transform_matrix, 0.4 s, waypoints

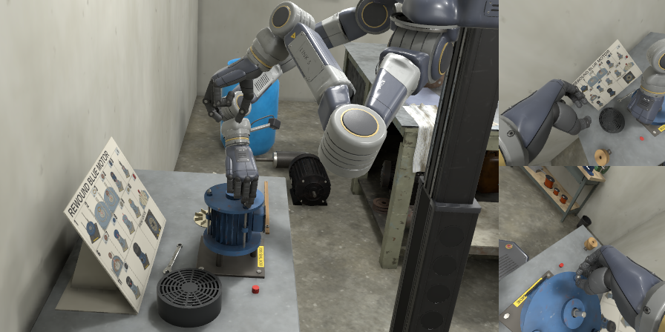R 395 52 207, 0 0 -100, -26 97 0, 0, tips 12 37 125, 19 56 125, 6 44 74, -10 41 66, -22 40 59. L 443 165 472, 2 1 -100, -98 17 -2, 26, tips 15 -27 124, 24 -67 125, 7 -67 125, -10 -40 66, -21 -39 59. Base. Camera 406 1308 898, -1 -90 -43, -100 -2 5
right matrix: -0.967 -0.256 -0.003 0.395 -0.256 0.967 0.000 0.052 0.003 0.001 -1.000 0.207; gripper: 0.000; thumb: 0.012 0.037 0.125; index: 0.019 0.056 0.125; middle: 0.006 0.044 0.074; ring: -0.010 0.041 0.066; little: -0.022 0.040 0.059
left matrix: -0.172 -0.985 0.021 0.443 -0.985 0.172 0.006 0.165 -0.010 -0.020 -1.000 0.472; gripper: 0.026; thumb: 0.015 -0.027 0.124; index: 0.024 -0.067 0.125; middle: 0.007 -0.067 0.125; ring: -0.010 -0.040 0.066; little: -0.021 -0.039 0.059
base: 0.000 0.000 0.000

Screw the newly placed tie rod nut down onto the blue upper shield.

right matrix: -0.970 -0.243 -0.005 0.395 -0.243 0.970 -0.006 0.052 0.007 -0.005 -1.000 0.207; thumb: 0.018 0.035 0.125; index: 0.016 0.058 0.125; middle: 0.006 0.044 0.072
left matrix: -0.174 -0.985 0.022 0.443 -0.985 0.174 0.006 0.165 -0.010 -0.020 -1.000 0.472; gripper: 0.027; thumb: 0.015 -0.026 0.124; middle: 0.007 -0.068 0.125
